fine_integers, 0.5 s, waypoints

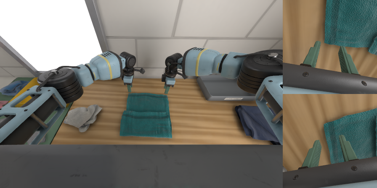R 576 -169 882, -9 1 -100, -99 8 9, 41. L 592 78 880, -9 1 -100, -99 8 9, 41. Base. Head 0 52. Camera 153 0 1373, 62 0 -79, 0 -100 0
57628,-16901,88201,20884,-22715,-1083,4058,59158,7787,87951,20855,-22697,-1114,4074,0,0,0,-1,9068

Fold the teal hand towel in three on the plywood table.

57733,-17245,81531,20841,-22693,-981,4058,59270,7477,81412,20850,-22688,-971,4074,-4,-2,0,-1,9064
